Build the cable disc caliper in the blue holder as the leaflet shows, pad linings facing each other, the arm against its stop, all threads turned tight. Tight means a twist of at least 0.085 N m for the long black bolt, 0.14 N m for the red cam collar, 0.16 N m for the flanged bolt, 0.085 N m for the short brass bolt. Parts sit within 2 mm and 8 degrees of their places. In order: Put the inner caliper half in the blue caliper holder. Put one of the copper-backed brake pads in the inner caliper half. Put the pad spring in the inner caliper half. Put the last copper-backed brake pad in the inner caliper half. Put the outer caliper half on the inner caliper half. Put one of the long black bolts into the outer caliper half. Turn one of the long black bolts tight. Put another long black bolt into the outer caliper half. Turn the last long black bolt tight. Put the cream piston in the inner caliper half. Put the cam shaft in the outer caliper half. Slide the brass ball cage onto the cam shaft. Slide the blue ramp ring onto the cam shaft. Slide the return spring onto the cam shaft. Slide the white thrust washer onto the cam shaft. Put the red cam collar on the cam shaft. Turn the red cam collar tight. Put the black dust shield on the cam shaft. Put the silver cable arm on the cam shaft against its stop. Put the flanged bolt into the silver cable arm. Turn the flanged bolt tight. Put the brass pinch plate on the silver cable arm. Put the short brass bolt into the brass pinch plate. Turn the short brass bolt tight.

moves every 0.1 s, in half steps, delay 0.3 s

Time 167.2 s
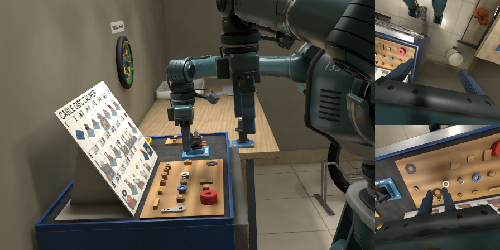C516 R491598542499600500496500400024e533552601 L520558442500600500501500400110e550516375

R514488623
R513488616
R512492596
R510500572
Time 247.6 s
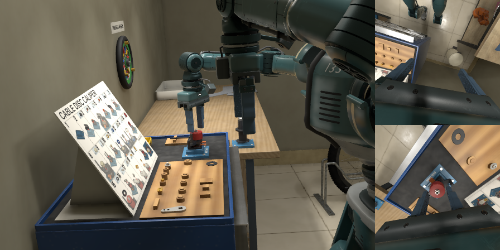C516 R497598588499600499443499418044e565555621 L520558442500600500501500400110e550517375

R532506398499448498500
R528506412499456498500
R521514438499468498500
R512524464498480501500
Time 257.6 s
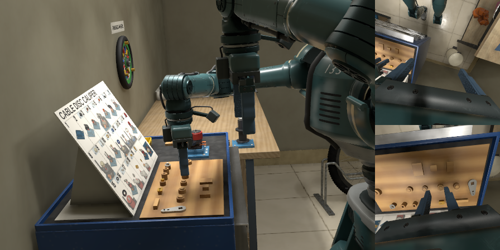C516 R489604506500600500510500401033e517561576 L520558442500600500501500400110e550517375

R496522454498498501500
R498528478
R499530496
R500520500
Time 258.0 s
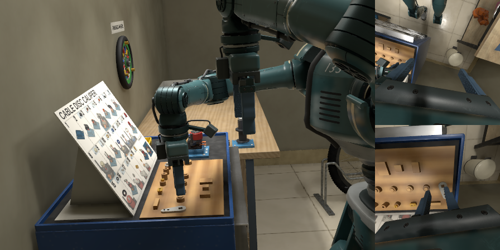C516 R486607485500600500514500401033e511561556 L520558442500600500501500400110e550516375

hold
R500500500
hold
hold
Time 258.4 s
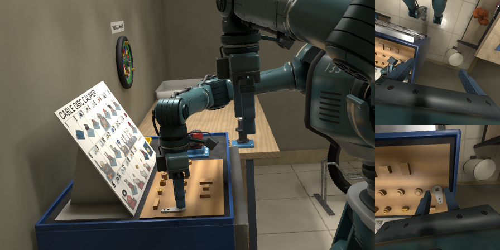C516 R486613482500600500515500401033e512564554 L520558442500600500501500400110e550517375

R500506503
R500514503500498500500
R500516503
R500512500
R500510500
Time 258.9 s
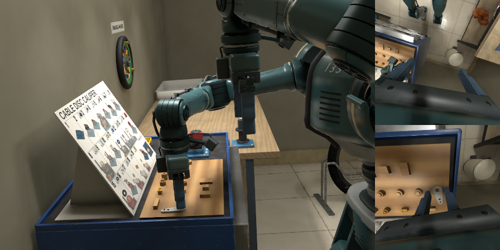C516 R486614482500600499515499401033e512565554 L520558442500600500501500400110e550517375

R500512500
hold
hold
R500500500500500500467
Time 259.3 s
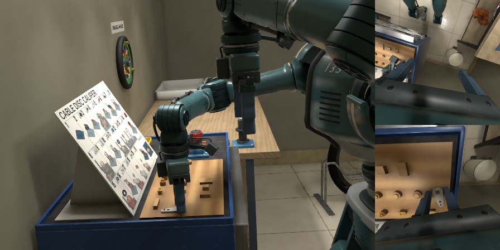C516 R486616483500600499515499401033e512566554 L520558442500600500501500400110e550517375

hold
hold
hold
hold
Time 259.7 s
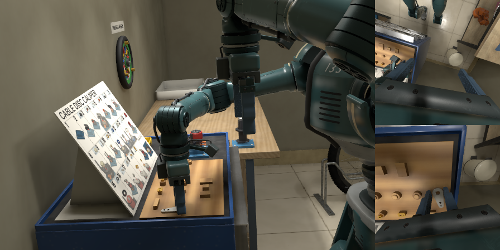C516 R486617483500600499515499401026e512567554 L520558442500600500501500400110e550517375

hold
R500476500
R500452503
R501442520497494500500
R503444544497484500500
R507460580494472499500
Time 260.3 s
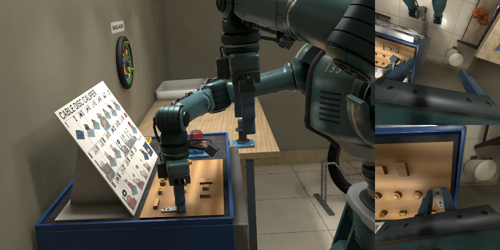C516 R486615483500600499515499401024e512566554 L520558442500600500501500400110e550517375

R510476609494462499500e527492608
R511486623493456498500e540496617
R513488625493456498500e551494614
R513488625493456498500
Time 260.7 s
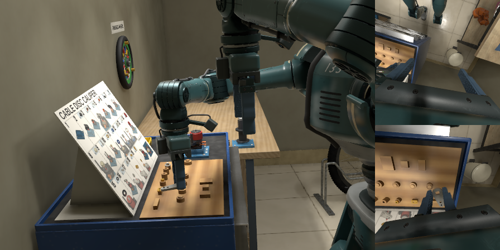C516 R487604492500600497527497404025e513561564 L520558442500600500501500400110e550517375

R513486625492456499500
R514486626493454501500
R514488626494454499500
R513486625494456499500
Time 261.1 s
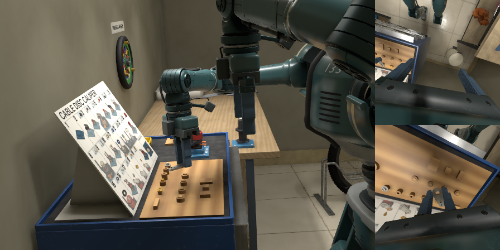C516 R489601519502600492556492418025e524561589 L520559442501600500501500400110e550517375

R513486625492456499500
R513486625492456499500
R513486625494456499500e566480542
R513488622494456499500
